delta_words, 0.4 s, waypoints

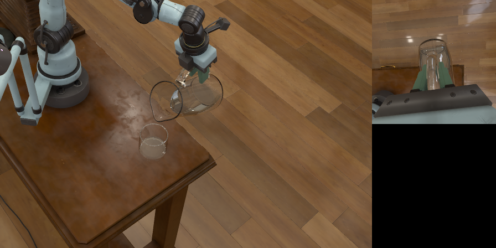R 121 756 793, 21 95 22, 74 -1 -67, 25. Camera 947, 9 77 63, 99 -12 0

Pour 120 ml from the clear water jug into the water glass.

R right 8 down 4 near 2 tipaway 2 cw 2 tipright 2 close 25
